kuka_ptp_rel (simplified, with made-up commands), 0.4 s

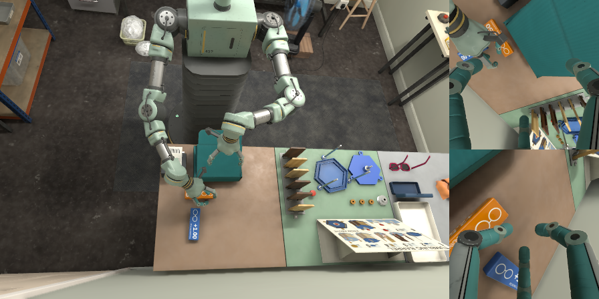R joints 60 16 -64 43 112 -59 2, 689 -58 92, 29 64 -72, 85 18 50, 38, tips 0 -27 147, 23 14 146, -23 14 146. L joints 88 9 -77 79 122 -123 107, 562 -3 303, 10 -1 -99, -99 6 -11, 129, tips 0 72 147, 62 -36 147, -63 -36 147. Torso joints 426. Base. Camera 933 -185 1304, -36 17 -92, 9 99 14

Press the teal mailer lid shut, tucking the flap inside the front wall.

R: PTP_REL {A1 -0.59, A2 -1.88, A3 -0.63, A4 0.02, A5 -1.83, A6 1.75, A7 0.95}
L: PTP_REL {A1 -2.42, A2 2.24, A3 -2.08, A4 7.69, A5 -1.89, A6 2.30, A7 4.16}
L: GRIP(128.7)
